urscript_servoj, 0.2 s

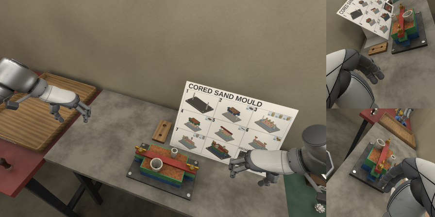R joints 79 95 -94 106 139 -55 -79, 501 -438 166, 0 0 -100, 11 99 0, 69, tips 12 8 134, 25 93 136, 7 93 135, -11 44 71. L joints 104 78 -132 135 44 -14 44, 502 202 166, 0 0 -100, -51 86 0, 70, tips 12 -8 134, 25 -94 135, 7 -94 135, -11 -43 71. Torso joints 772. Base. Camera 198 -219 707, 66 17 -73, 32 -94 7
servoj([1.3792, 1.6613, -1.6363, 1.8520, 2.4215, -0.9659, -1.3736]) # right
rq_move(85) # right
set_thumb([0.012, 0.008, 0.134]) # right
set_index([0.025, 0.093, 0.136]) # right
set_middle([0.007, 0.093, 0.135]) # right
set_ring([-0.011, 0.044, 0.071]) # right
servoj([1.8168, 1.3653, -2.3082, 2.3584, 0.7723, -0.2371, 0.7613]) # left
rq_move(84) # left
set_thumb([0.012, -0.008, 0.134]) # left
set_index([0.025, -0.094, 0.135]) # left
set_middle([0.007, -0.094, 0.135]) # left
set_ring([-0.011, -0.043, 0.071]) # left
set_torso([0.772])
set_base([0.000, 0.000, 0.0000])

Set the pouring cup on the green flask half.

halt
